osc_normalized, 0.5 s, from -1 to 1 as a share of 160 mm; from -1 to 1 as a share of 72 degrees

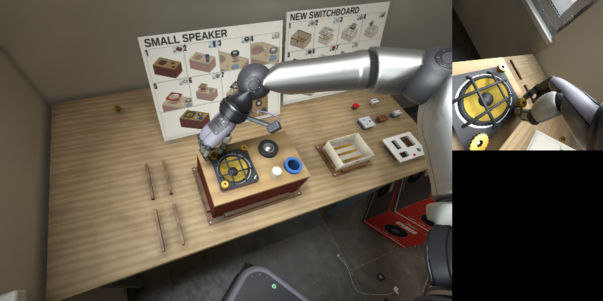R 486 -193 144, -1 -1 -100, 34 94 -2, 11, tips 13 22 104, 13 56 105, 5 37 62, -8 34 55. Base. Camera 338 49 630, 23 -47 -85, -82 -56 9

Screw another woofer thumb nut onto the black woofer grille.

[0.006, 0.012, -0.003, 0.002, -0.003, 0.811, 0.71, 0.000, 0.000, 0.000, 0.000, 0.000, 0.000, 0.000, 0.000, 0.000, 0.000, 0.000, 0.000, 0.000, 0.000, 0.000]
